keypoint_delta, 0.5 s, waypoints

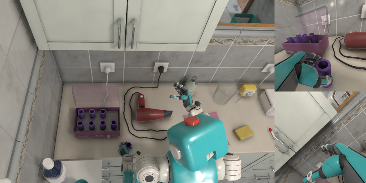R 213 763 525, -92 -13 37, 36 9 93, 63, tips 10 -8 81, 14 69 82, 3 70 83, -8 70 80, -19 69 68. L 49 1185 440, 39 70 60, 74 14 -66, 33, tips 10 -9 82, 14 -53 83, 3 -50 83, -8 -50 80, -19 -53 72. Camera 1232, 7 83 55, 100 -8 0

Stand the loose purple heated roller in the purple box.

R500500500500500500500500500 L498475507494500506500502498t500501500i500509500m500501500r500508500l500509500
